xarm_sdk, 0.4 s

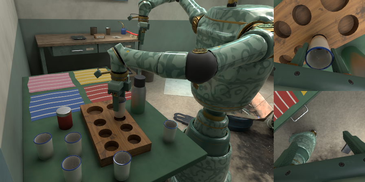R 405 -388 1062, 5 0 -100, 0 -100 0, 110. L 560 169 906, -1 -1 -100, -42 -91 1, 52. Base. Camera 581 804 1297, -13 -88 -45, -99 11 6
right.set_servo_cartesian([405.5, -388.4, 1062.0, -179.8, -2.9, 0.0])
right.set_gripper_position(850)
left.set_servo_cartesian([559.9, 169.2, 906.3, 179.4, 0.3, -24.8])
left.set_gripper_position(401)
base.move(0.0, 0.0, 0.0)

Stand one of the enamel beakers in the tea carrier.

right.set_servo_cartesian([405.4, -388.6, 1061.9, -179.8, -2.9, 0.0])
left.set_servo_cartesian([558.9, 169.7, 901.7, 179.5, 0.2, -24.7])
left.set_gripper_position(364)
